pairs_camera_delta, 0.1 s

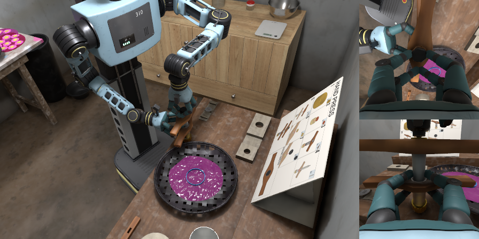R 18 25 1163, 94 18 -27, -32 71 -63, 16, tips 19 -17 130, 19 16 129, -19 20 130, -19 -20 130. L 10 -28 1079, 8 67 74, 96 15 -24, 22, tips 19 19 129, 19 -19 130, -19 -4 126, -19 5 126. Base. Camera 1745, -8 -69 -72

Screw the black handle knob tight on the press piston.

R: position x=+0 y=-1 z=+0 rotation rx=-0.5 ry=+0.0 rz=-0.1 grip=-15 thumb thumb_x=+0 thumb_y=+29 thumb_z=-16 index index_x=+0 index_y=-44 index_z=-38 middle middle_x=+0 middle_y=-50 middle_z=-46 ring ring_x=+0 ring_y=+50 ring_z=-46 | L: position x=-10 y=-5 z=+5 rotation rx=+2.8 ry=+27.3 rz=+28.4 grip=-15 thumb thumb_x=-1 thumb_y=-32 thumb_z=-17 index index_x=+0 index_y=+48 index_z=-37 middle middle_x=+0 middle_y=+32 middle_z=-27 ring ring_x=+0 ring_y=-32 ring_z=-27 | base forward=+0 left=+0 turn_left=+0.0
